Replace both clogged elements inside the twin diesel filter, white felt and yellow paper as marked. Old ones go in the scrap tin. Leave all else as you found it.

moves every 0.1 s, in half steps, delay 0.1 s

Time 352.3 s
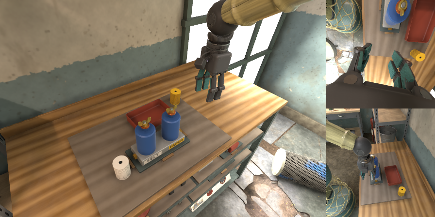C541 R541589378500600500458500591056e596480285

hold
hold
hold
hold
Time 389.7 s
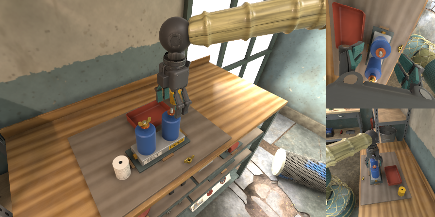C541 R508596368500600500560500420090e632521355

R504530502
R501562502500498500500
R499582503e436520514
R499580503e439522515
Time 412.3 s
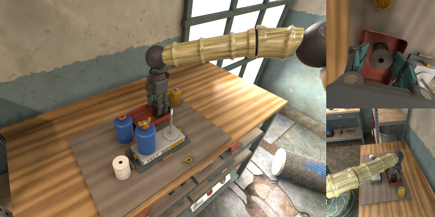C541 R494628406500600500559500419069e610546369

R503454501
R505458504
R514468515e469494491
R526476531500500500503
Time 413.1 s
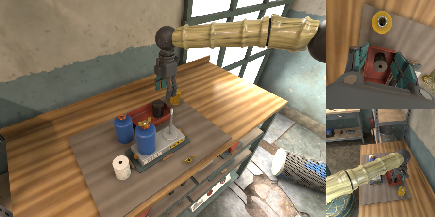C541 R505615420500600500559500419069e617543368

R552498564
R533500541500500500500
R516504519
hold
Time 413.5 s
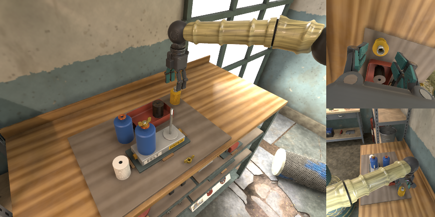C541 R515614431500600500559500419072e622546370

R503506501
hold
hold
hold
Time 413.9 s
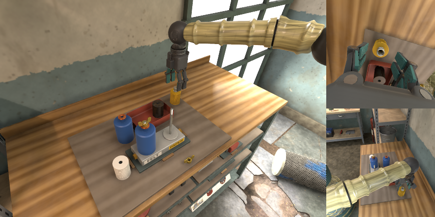C541 R515614431500600500559500419072e623546370

R504528502
R507554503
R505568504
R504564502e464522505
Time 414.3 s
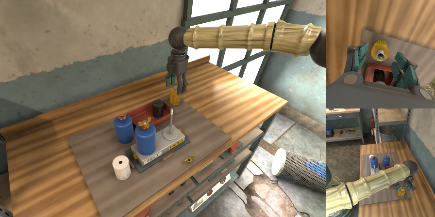C541 R516621432500600500559500419072e623548371

R502544499e465518504
R501520502
hold
hold
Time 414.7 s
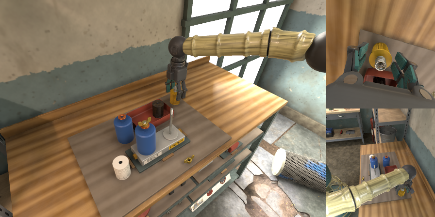C541 R516629432500600500559500419072e623552373

R503504501500500500473
hold
hold
hold
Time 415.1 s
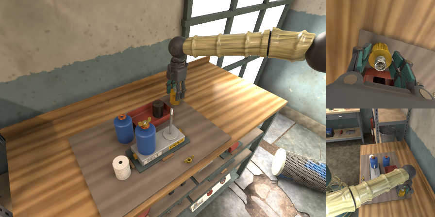C541 R516629432500600500559500419050e623552373

hold
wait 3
R501490502
R501474502
R503456501
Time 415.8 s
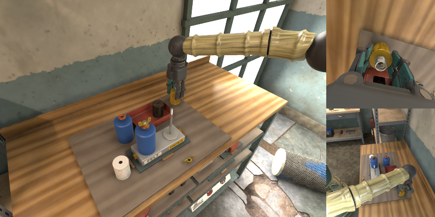C541 R516627432500600500559500419050e623552373

R502444499
R501432490e465466481
R497424476e468460477
R496416454e472448472
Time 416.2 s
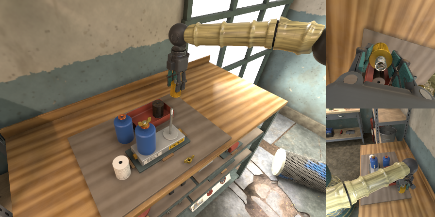C541 R516614430500600500559500419050e623546370

R493414430e475440466
R490420406e479434461
R485428385e480434458
R484436375e476434456
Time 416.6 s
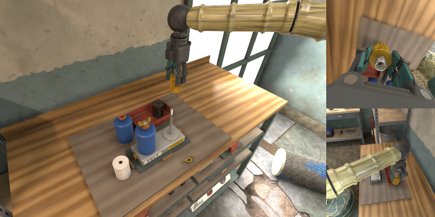C541 R513596413500600501559501419050e628535364

R484442372e471438455
R485444374e466440455
R487448380e460444456
R490464397e457456463
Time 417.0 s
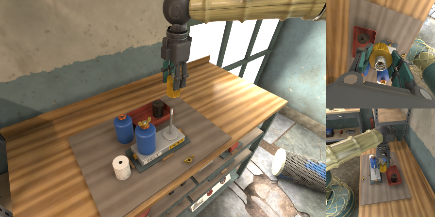C541 R510583385500600501559501419050e632522356

R490482417
R493498446
R497506467
R500510484
